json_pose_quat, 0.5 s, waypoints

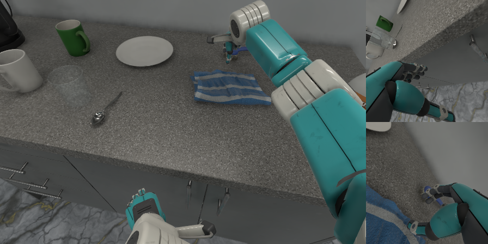R 502 -349 991, 12 -6 -99, 88 -46 14, 35, tips 10 9 82, 16 54 83, 4 54 83, -7 27 43, -14 26 39. L 207 -25 916, 0 0 -100, -100 0 0, 63, tips 10 8 81, 14 -69 82, 3 -70 83, -8 -70 80, -19 -69 68. Camera 105 -34 1285, 58 -26 -77, -41 -91 0
{"right": {"position": [0.502, -0.349, 0.991], "rotation": [0.057, 0.853, 0.517, 0.039], "gripper": 0.035, "thumb": [0.010, 0.009, 0.082], "index": [0.016, 0.054, 0.083], "middle": [0.004, 0.054, 0.083], "ring": [-0.007, 0.027, 0.043], "little": [-0.014, 0.026, 0.039]}, "left": {"position": [0.207, -0.025, 0.916], "rotation": [0.000, 0.707, -0.707, -0.001], "gripper": 0.063, "thumb": [0.010, 0.008, 0.081], "index": [0.014, -0.069, 0.082], "middle": [0.003, -0.070, 0.083], "ring": [-0.008, -0.070, 0.080], "little": [-0.019, -0.069, 0.068]}}

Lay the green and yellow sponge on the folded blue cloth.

{"right": {"position": [0.500, -0.348, 1.013], "rotation": [0.054, 0.853, 0.517, 0.037], "gripper": 0.040, "thumb": [0.010, 0.007, 0.082], "index": [0.016, 0.056, 0.083], "middle": [0.004, 0.056, 0.083], "little": [-0.014, 0.026, 0.038]}}
